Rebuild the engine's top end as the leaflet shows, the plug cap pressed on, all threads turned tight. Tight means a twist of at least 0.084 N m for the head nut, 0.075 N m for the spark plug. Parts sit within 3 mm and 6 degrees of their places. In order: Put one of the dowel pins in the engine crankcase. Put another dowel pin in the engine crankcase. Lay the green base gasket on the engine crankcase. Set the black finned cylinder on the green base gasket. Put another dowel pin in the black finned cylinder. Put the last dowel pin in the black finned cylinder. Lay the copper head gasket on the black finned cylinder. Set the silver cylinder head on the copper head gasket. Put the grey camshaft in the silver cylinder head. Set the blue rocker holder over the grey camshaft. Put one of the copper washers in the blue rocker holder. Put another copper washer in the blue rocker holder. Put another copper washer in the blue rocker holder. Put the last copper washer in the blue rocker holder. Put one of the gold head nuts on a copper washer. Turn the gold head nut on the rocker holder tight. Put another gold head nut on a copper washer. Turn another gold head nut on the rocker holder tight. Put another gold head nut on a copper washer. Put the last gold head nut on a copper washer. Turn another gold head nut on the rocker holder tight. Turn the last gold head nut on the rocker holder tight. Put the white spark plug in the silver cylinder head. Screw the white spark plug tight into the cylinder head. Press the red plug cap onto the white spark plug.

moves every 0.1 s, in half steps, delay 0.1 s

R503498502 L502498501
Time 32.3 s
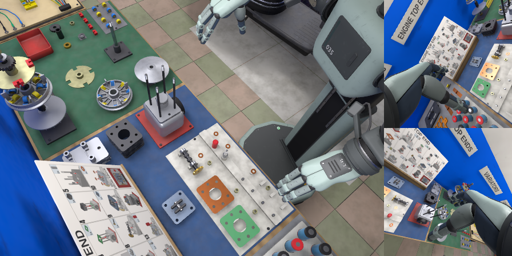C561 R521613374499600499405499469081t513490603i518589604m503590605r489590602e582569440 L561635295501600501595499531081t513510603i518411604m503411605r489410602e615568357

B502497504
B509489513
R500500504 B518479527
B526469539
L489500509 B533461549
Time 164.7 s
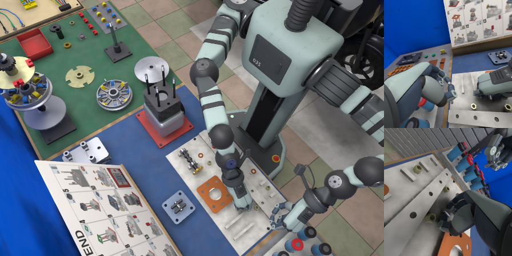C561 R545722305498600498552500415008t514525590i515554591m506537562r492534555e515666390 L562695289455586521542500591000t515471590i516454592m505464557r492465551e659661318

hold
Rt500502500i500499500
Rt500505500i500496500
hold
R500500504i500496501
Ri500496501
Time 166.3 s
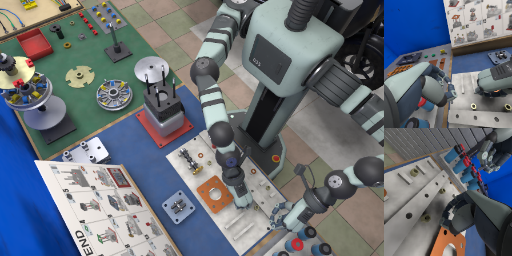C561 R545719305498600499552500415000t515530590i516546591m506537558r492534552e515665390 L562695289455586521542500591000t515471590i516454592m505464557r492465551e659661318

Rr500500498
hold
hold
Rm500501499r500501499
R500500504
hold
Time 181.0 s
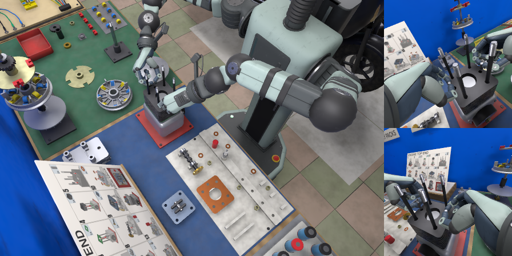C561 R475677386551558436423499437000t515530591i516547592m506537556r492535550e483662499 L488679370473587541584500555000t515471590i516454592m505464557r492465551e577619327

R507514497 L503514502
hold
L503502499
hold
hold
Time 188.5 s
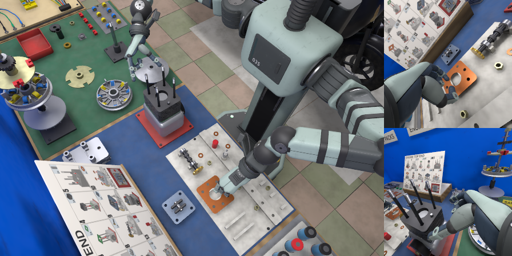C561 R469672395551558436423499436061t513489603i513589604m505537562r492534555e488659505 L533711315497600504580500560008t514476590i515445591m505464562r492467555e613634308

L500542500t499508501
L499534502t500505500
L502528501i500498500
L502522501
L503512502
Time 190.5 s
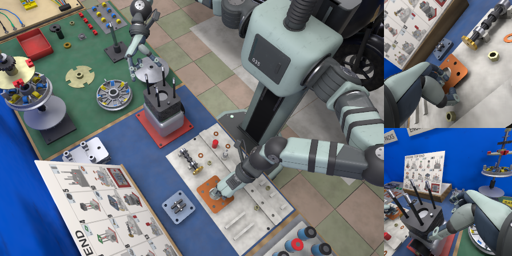C561 R469672395551558436423499436061t513489603i513589604m505537562r492534555e488659505 L533722315497600504580500560011t514479590i515446592m505464562r492467555e610640306

L502496501
L502490501t500494498i501507498m500500497
L502490501t500496499i501504499m500500497r500500498
L500492500t500498499r500500498
Lm500500498r500499498
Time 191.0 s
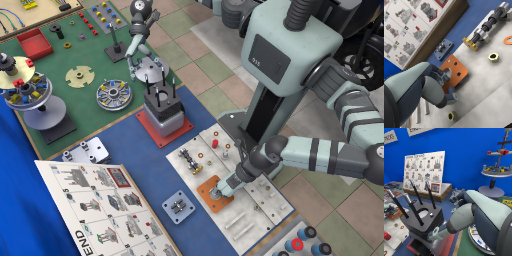C561 R469672395551558436423499436061t513489603i513589604m505537562r492534555e488659505 L533720315497600504580500560008t514476590i515448591m505464558r492466551e610639306

hold
hold
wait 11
R500496500512504491500t500506502i500494502 L503484499
R498492499526506483500t500510502i500490502 L502468501
R498486496540508477500t500513501i500488501 L498452508
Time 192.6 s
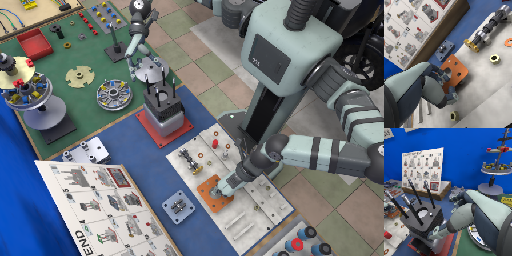C561 R468672396553559439422506438057t513492604i513586605m505537562r492534555e487659504 L533718315497600504580500560008t514476590i515448591m505464556r492466550e611638306

R499486495547510472500t500512500i500488500e450458416 L491442515
R498486496549510469500t500509499i500490499e461434413 L480432533
R498484499547512468500t500509500i500490500e477418418 L470426550
R500486500541514467500t500509500i500490500e493410430 L465426558
R497486501537514466500t500511500i500489500e507406441 L465432558
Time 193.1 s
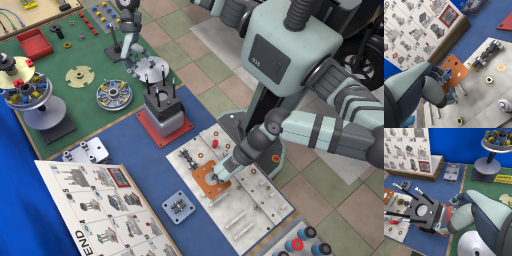C561 R468669395566563459425551457031t513509605i513568605m505537562r492534555e476647484 L527701323497600504580500560008t514476590i515448591m505464556r492466550e606627311

R496486502531514468500t500510500i500495500e514414446 L465430558
R496488502527516467500i500495500e516430447 L463428562
R496490502524520463500t500503500e517440445 L462426563
R496488502524524461500e518446439 L461426565
R496486502519526460500t500506499i500493499m500500499r500500499e517458445 L461424565
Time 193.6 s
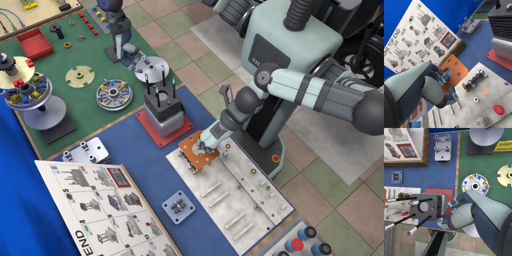C561 R467665395579548463444581486016t513520605i513559605m505536562r492534555e480626470 L517683339498600504580500560008t514476590i515448591m505464556r492466550e595613323

R498488503513526463500t500501500i500499500m500500501r500499500e512474461 L462424563
R500488504508528467500m500500501e506490487 L462424563e473460568
R501486505505534468500r500500501e499504513 L462426563e476458574
R500484507503542469500e493520547 L465430561499502502500
R500484507500548472500e490536574 L470438554
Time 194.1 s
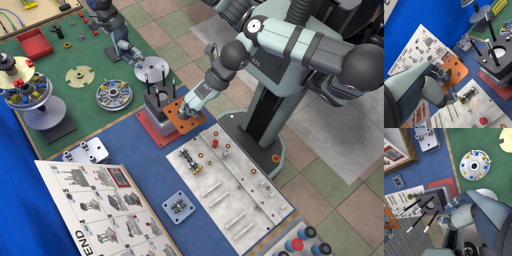C561 R465661395578526443473596506014t513521605i513558605m505536563r492534555e483620465 L506663356498600504580499560008t514476590i515448591m505464556r492466550e587601341

R502484504499546478500e496540577 L475454541
R503486502498538485500 L481472531
R505490499498524492500 L481486531
R504494498500510496500 L477494538
L476498539
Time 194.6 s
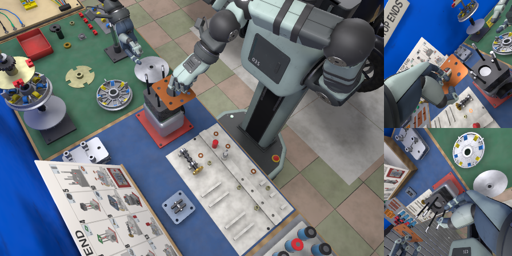C561 R465657396559514421491599510014t513521605i513558605m505536563r492534556e482630482 L499654368497600504580500559008t514476590i515448591m505464556r492466550e582598354

L477498538
L477500542
L473502549
L475504546
L481504535
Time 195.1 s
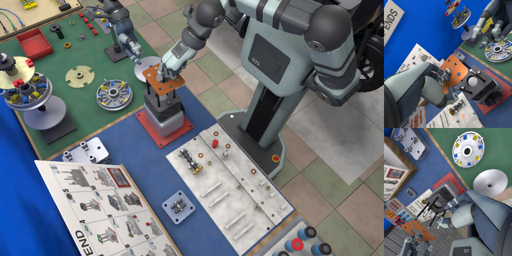C561 R464657396559513421492599511014t513521605i513558605m505536563r492534556e482630481 L491655379498600504581500559008t514476590i515448591m505464556r492466550e574599365

L490504520
hold
L503498499
hold
hold
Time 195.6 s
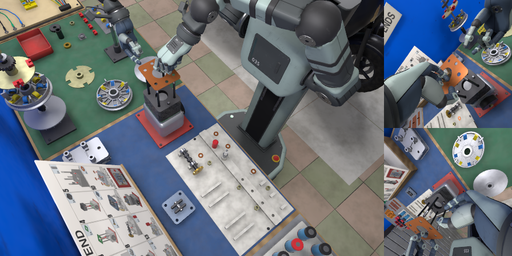C561 R464657396559514421492599511014t513521605i513558605m505536563r492534556e482630481 L489655383497600504580500559008t514476590i515448591m505464556r492466550e571600370

L504506500497498501500
L504514500496498500500
L505516499496498500500
L504516498497498501500t501498499m500499500
L504514498
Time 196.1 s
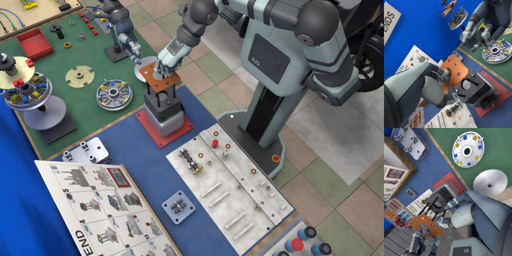C561 R464657396559513421492599511014t513521605i513558605m505536563r492534556e482630481 L489658383498600501580501561008t514476590i515448591m505464556r492466550e570601371

L503510499
L504504500
L504502500
hold
hold
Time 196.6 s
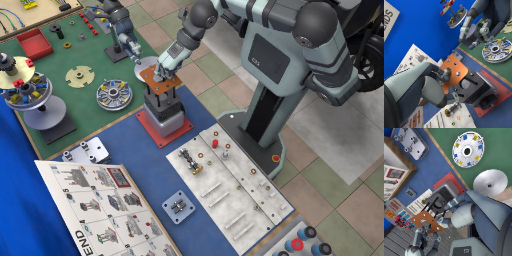C561 R464657396559513421492599511014t513521605i513558605m505536563r492534556e482630481 L489661383497600501579501561008t514476590i515448591m505463556r492466550e570601370

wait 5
R521502477 L505498499
R536504456499498502500
R536504452
R531500460 L503498499
R521500477
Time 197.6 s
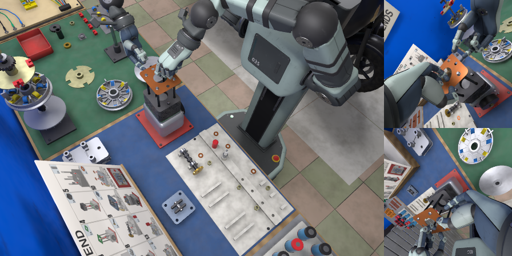C561 R469658389560514421491599510014t513521605i513558605m505536563r492534556e480631480 L489661383497600501579502561008t514476590i515447591m505463556r492466550e570601370

hold
hold
hold
Rt500503500i500499500
Rt500506500i500495500
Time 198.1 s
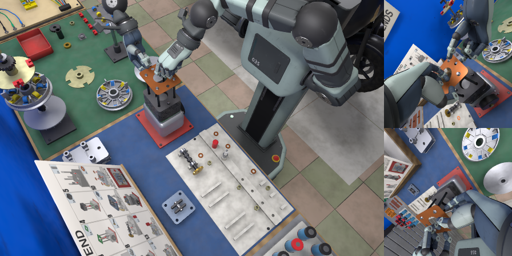C561 R471658386560513421491599510014t513521605i513558605m505536563r492534556e480631479 L489660383497600501579502561008t514476590i515447591m505463556r492466550e570601370

hold
Rt500505500i500495500
Rt500505500i500495500
Rt500505500i500495500
Rt500505500i501494500
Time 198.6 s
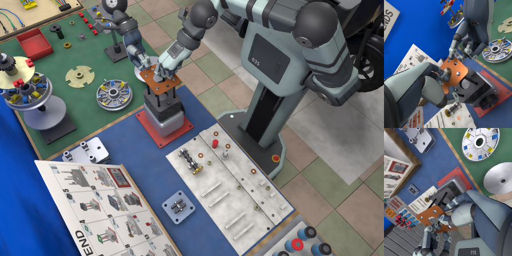C561 R471658386560513421491599510004t513528605i513552606m505536563r492534556e480631479 L489660383497600501579502561008t514476590i515447591m505463556r492466550e570601370

Rt500505500i501494500
Rt500505500i501494500
hold
Rt500505498i501495498m500500499r500500499
Rt500509496i501491496m500500497r500500497
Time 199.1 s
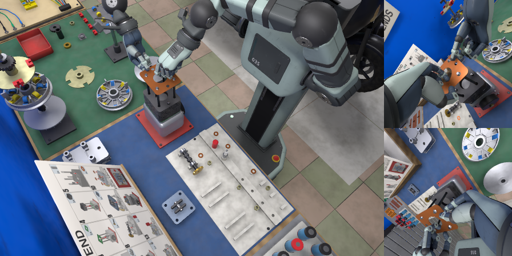C561 R471658386560513421491599510000t513534605i514545606m505536563r492534556e480631479 L489661383497600501579501561008t514476590i515447591m505463556r492466550e570601370

Rt501512495i502489495
Rm500500497
R503498499m500500497r500500498
Rr500500498 Lt500499500i500503499
Rm501500497r500500498 Li500501500
Lt500501500i500499500
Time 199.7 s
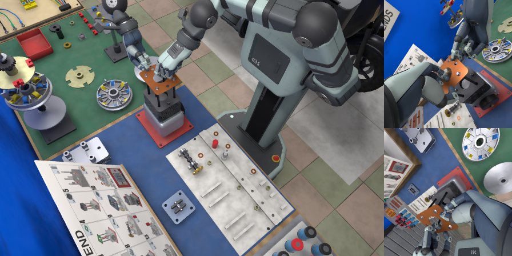C561 R471658386560513421491599510000t513535604i515544605m505537558r492534552e480631479 L489660383497600501579502561008t514476590i515447591m505463556r492466550e570601370

Rm500500497r500500498
Lt500502500i500499500
Lt500502500i500498500
Rm500501498r500501498 Lt500504500i500496500
Lt499507501i499491499m500500502r500500502
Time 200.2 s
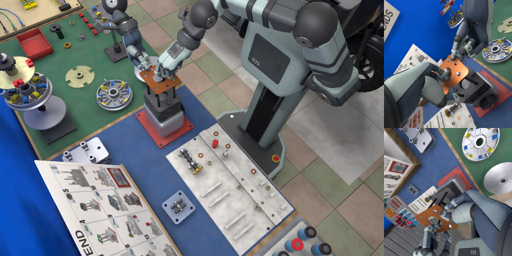C561 R471658386560513421491599510000t513535604i515544605m505537554r492534549e480631479 L489660383497600501579502561010t514477590i515446592m505463556r492466550e570601370

Lt499507500i498490499m500500504r500501503
Li498494500m500501504r500501504
Rt502511496r500501499 Lm500500503r500500503
Lm500500502r500500502
L504498500
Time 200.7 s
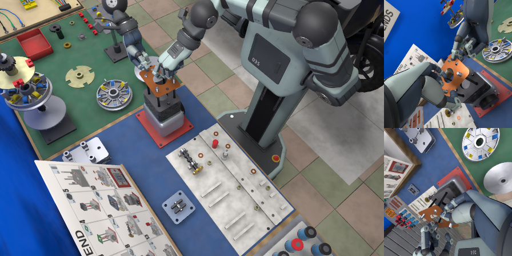C561 R471658386560513421491599510000t513535604i515544605m505538553r492535547e480631479 L489660383497600501579502561023t513485590i513436591m505463561r492466554e570601370

L504488500m500500501r500500501
L503478499
L503474499
L503476499
L504484500
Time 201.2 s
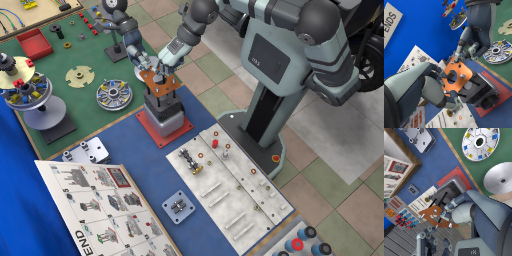C561 R471658386560514421491599510000t513535604i515544605m505538553r492536547e480631479 L489656383497600501579502561023t513485590i513436591m505463562r492466555e571600371

hold
L503498499
hold
hold
Lt500503504i500494503m500499504r500500501
Lt500515511i500479506m499490521r499499513
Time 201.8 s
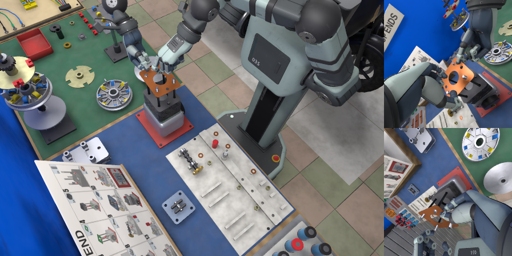C561 R471658386560514421491599510000t513535604i515544605m505538553r492536547e480631479 L489655383497600501579502561023t513485590i513436591m505463562r492466555e571600372

Rt503511496 Lt500529509i502464501m498461534r498479536
Lt500538498i504465496m498434525r497447539
Lt498532489i504477494m499436507r499425517
Li503488495
Lt500507493
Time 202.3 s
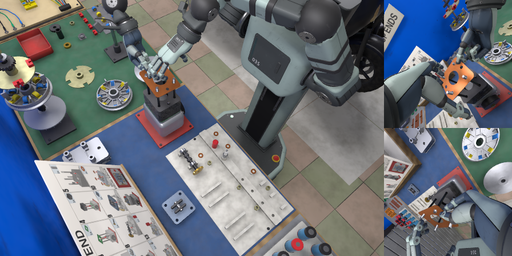C561 R471658386560514421491599510000t514535604i515544605m505538553r492536547e480631479 L489655383497600501579502561081t513524596i516395592m503404597r489419599e571600372

Lt501502497r500491494
hold
Le503498511
Le513490522
Le516486528
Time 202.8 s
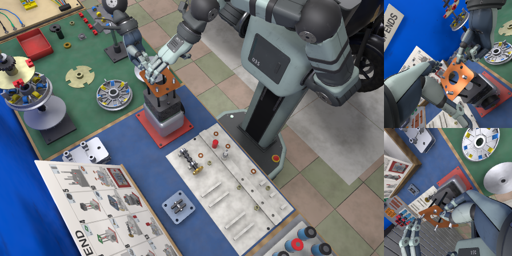C561 R471658386560513421491599510000t514535604i515544605m505538553r492536547e480631479 L489655383497600501579502561081t513531589i518390590m503389591r490389588e572600372

R504502500 L503496499500498500500t500499502i500502502m500503502r500502502e514488527
R503520499 L501490494504496498500t500495505i500505505m500506505r500505505e505498519
R503540499 L498486487509492496500t500492507i500509507m500509507r500508507e494504506
R503554499501502498500 L495490478516486493500t500490507i500511507m500511507r500510508
R504558500 L492498472524478491500t500492506i500511507m500511507r500511507
